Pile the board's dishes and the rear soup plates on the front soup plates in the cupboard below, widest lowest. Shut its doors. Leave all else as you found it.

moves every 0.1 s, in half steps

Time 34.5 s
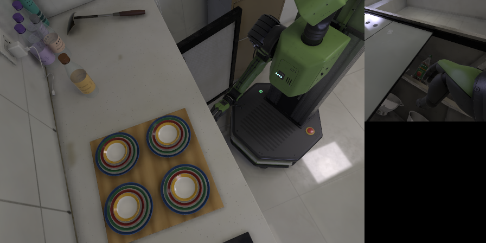C564 R502823394440546435469411466055t515512625i524582626m506582625r490540566e574771466

hold
hold
hold
hold
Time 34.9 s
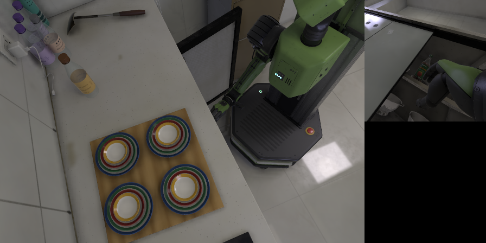C564 R501823393440546435469411466055t515512625i524582626m506582625r490540566e574771466

hold
hold
hold
R486492488493498492500 B500500500
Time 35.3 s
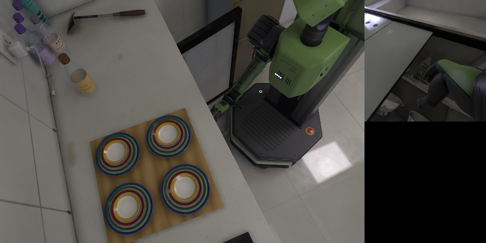C564 R501823394440546435469411466055t515512625i524582626m506582625r490540566e574771466

R469484473486496480500
R452472459478494469500
R442464453474492462500
R435454449471492458500
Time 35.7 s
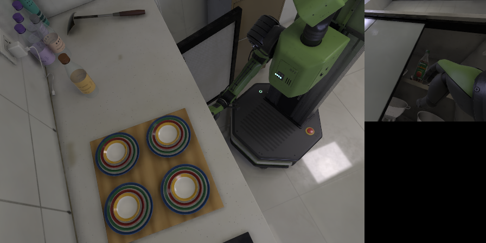C564 R492818385453547425452416477055t515512625i524582626m506582625r490540566e569773465

R435448449469494454500
R438442451469496454500
R440438452469496454500
R443434455468498456500
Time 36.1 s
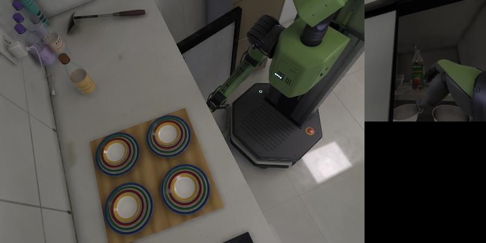C564 R479805374472542414426433492055t515512625i524582626m506582625r490540566e559776463

R445430459466500455500
R447428463467500453500
R450424467468502456500
R452422470468504456500
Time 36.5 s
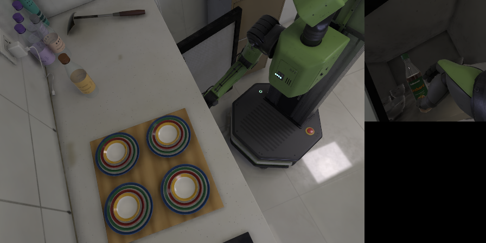C564 R468789366483527405408462506055t515512625i524582626m506582625r490540566e550777460

R455422474466504455500
R459424479465506457500
R462426483467506460500
R469438489472506468500
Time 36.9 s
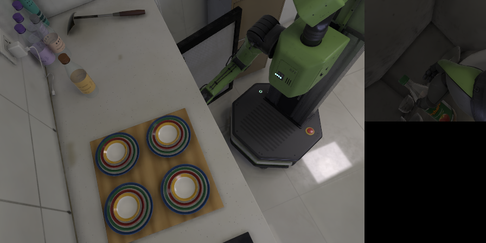C564 R459771362485508401401495515055t515512625i524582626m506582625r490540566e541777458

R479454493480506475500
R489474496489504487500
hold
hold
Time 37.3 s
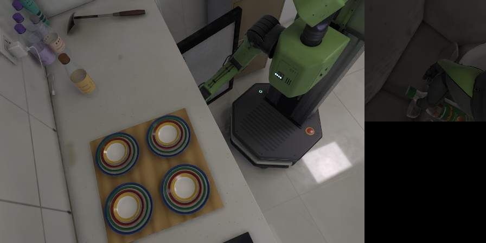C564 R456765361483500401402508517055t515512625i524582626m506582625r490540566e538776457

R501500498500500500500
hold
R499500497
R496502484500502500500
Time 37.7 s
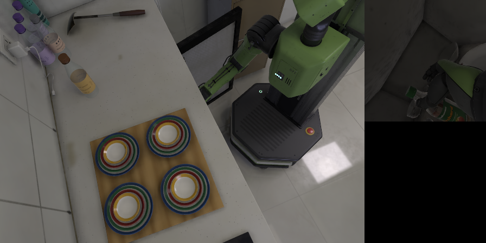C564 R456765361483500401402508517055t515512625i524582626m506582625r490540566e538777456

R494504466500504500500t500504500i500496500m500496500
R494506458500506500500t500506500i500498500m500497500r500500499
R496504459t500503500i500497500
R494502466t500506499i500497499m500497499
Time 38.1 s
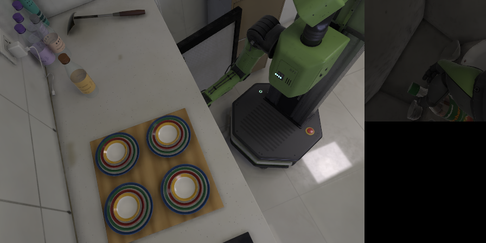C564 R455766353480500402402508520048t515516625i524580626m506579625r490540566e541780444

R495500472500502500500t500499500i500498500m500499500
R496500475t500499500
R497500477
R497498485
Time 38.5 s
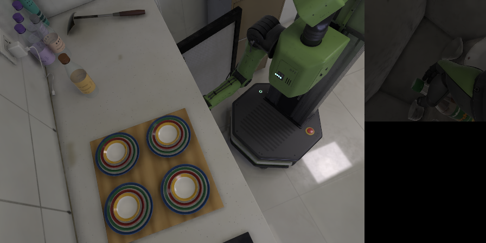C564 R454766348478500402403508521047t515516624i524578626m506578625r490540566e541781436

hold
hold
Rt500504500i500495500m500496500r500500501
Rt500505500m500495500
